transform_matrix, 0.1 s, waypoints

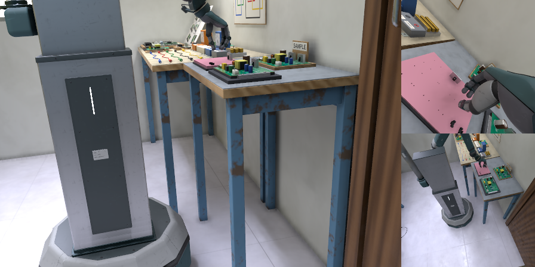R 111 -483 881, 1 1 -100, 5 -100 -1, 16, tips 15 31 125, 24 62 125, 6 62 125. Base. Camera -1252 -66 993, 92 -22 -31, -25 -97 -6
matrix: 0.998 0.054 0.008 0.111 0.054 -0.999 0.008 -0.483 0.009 -0.007 -1.000 0.881; gripper: 0.016; thumb: 0.015 0.031 0.125; index: 0.024 0.062 0.125; middle: 0.006 0.062 0.125
base: 0.000 0.000 0.000

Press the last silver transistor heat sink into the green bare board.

matrix: 0.999 0.053 0.014 0.109 0.053 -0.999 -0.001 -0.483 0.014 0.002 -1.000 0.881; thumb: 0.014 0.032 0.124; index: 0.024 0.063 0.125
base: 0.008 0.000 0.001
